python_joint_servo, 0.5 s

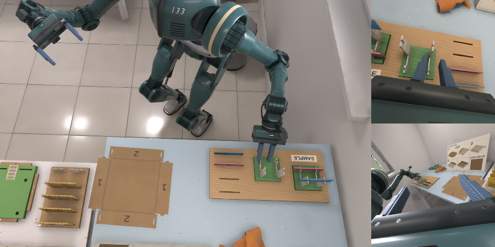R joints 38 29 -1 103 -68 84 -30, 456 -144 1114, 7 99 -7, 98 -8 -17, 110. L joints -41 26 64 131 -133 75 12, 244 576 877, 56 38 -73, 57 -82 1, 26. Torso joints 337. Base. Camera 650 539 1874, -30 -25 -92, -65 76 0
right.servo_j([0.669, 0.501, -0.011, 1.802, -1.185, 1.458, -0.520])
right.gripper.move(0.110)
left.servo_j([-0.714, 0.460, 1.124, 2.283, -2.325, 1.316, 0.214])
left.gripper.move(0.026)
torso.move(0.337)
base.move(0.000, 0.000, 0.000)

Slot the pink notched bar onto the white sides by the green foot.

left.servo_j([-0.793, 0.589, 1.189, 2.119, -1.821, 1.284, -0.375])
